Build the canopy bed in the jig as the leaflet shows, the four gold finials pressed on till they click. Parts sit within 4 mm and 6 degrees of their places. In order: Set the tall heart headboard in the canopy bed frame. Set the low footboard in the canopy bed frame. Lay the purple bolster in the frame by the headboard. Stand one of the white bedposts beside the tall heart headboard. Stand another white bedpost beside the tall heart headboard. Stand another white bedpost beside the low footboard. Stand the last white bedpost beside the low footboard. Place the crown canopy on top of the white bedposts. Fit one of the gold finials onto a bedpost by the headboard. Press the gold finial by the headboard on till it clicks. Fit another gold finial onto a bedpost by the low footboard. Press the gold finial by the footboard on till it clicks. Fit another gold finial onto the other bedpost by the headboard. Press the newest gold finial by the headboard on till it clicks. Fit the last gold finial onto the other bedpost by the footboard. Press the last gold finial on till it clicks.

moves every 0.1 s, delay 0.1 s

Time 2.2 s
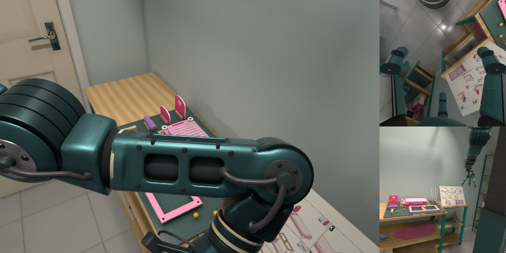C538 R513609289500600500571500571148t500416653i573542653m427542653e460544307

hold
B500500504
B500500514
B500500527
R500500502 B500500540
B500500551
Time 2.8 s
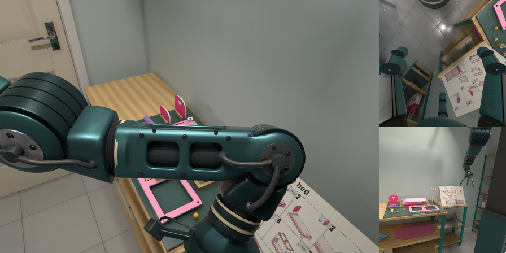C538 R514609300500600500565500576148t500416653i573542653m427542653e460543314

B500500561
B500500568
R499499501 B500500571
B500500573
B500500573
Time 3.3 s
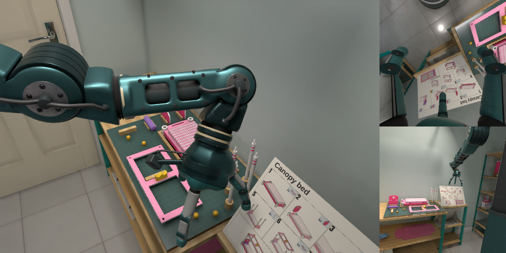C538 R510609335500600500546500589148t500416653i573542653m427542653e455544333

R500500500 B500500570
B500500564
B500500556
B500500546
B500500534
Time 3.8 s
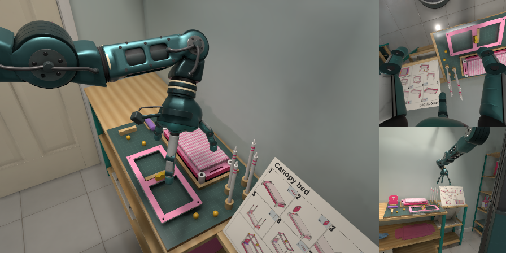C538 R495609371500600500522500598148t500416653i573542653m427542653e441543358

R501500498 B500500522
hold
R501500498 B506500501
B517500499
B528500499
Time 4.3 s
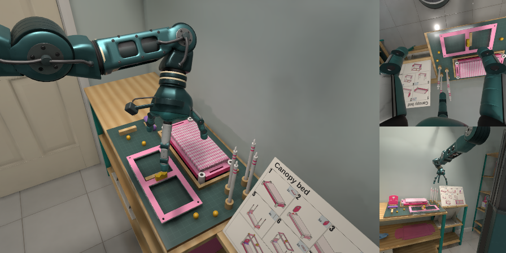C538 R493609377500600500518500598148t500416653i573542653m427542653e439544362

B538500499
B548500500
B555500500
B560500500
B564500500
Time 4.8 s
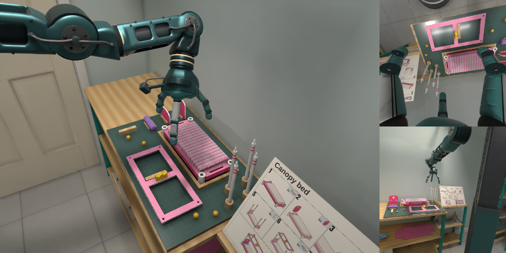C538 R498609402500600500518500598148t500416653i573542653m427542653e443544384

R500500500 B565500500
B563500500
B560500501
B555500501
B547500500
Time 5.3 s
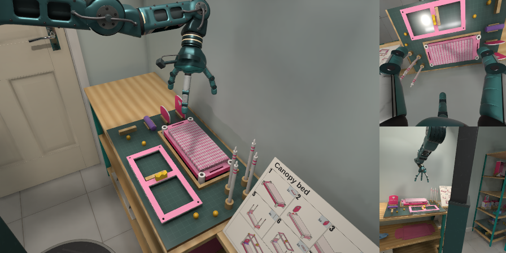C538 R504609440500600500518500598148t500416653i573542653m427542653e450544424

B538500500
B528500500
B516500500
B505500498
B500500491
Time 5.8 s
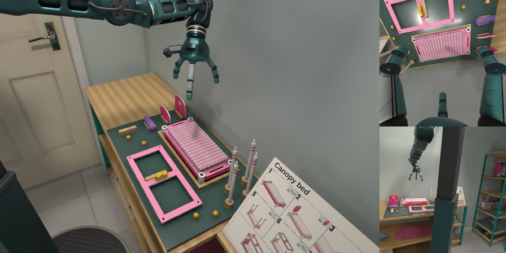C538 R507609453500600499518501598148t500416653i573542653m427542653e453544437

B500500478
B500500465
R502501500 B500500453
B500500443
B500500435
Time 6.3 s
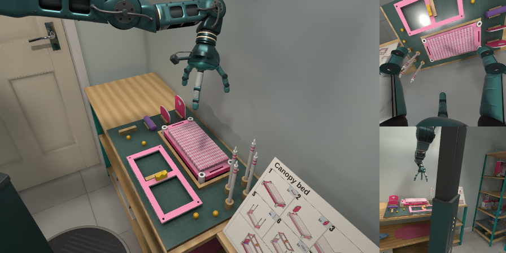C538 R517609432500600500532500595148t500416653i573542653m427542653e461543425

B500500429
R499499498 B500500427
B500500427
B500500429
B500500433
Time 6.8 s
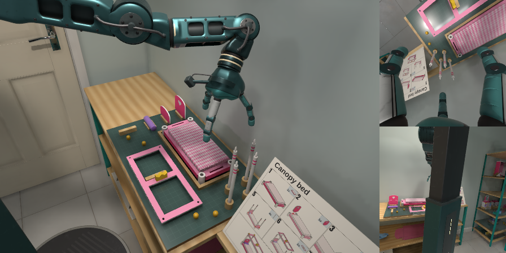C538 R527609392500600500557500582148t500416653i573542653m427542653e471543400

B500500441
B500500451
B500500462
B500500474
R500500502 B500500488
